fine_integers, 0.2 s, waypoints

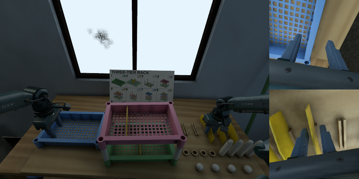R 358 -569 59, 0 1 -100, 40 92 1, 24. L 584 168 159, 0 0 -100, -92 40 0, 50. Base. Head -22 37. Camera 110 -32 665, 75 -29 -60, -37 -93 0
35813,-56925,5922,6381,30730,99,2395,58370,16805,15911,-17243,26191,8,5020,0,0,0,-3761,6404

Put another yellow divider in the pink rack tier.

35814,-56928,6009,6377,30733,90,0,58350,16783,15905,-17246,26192,9,5020,-6,-8,-3,-3756,6403
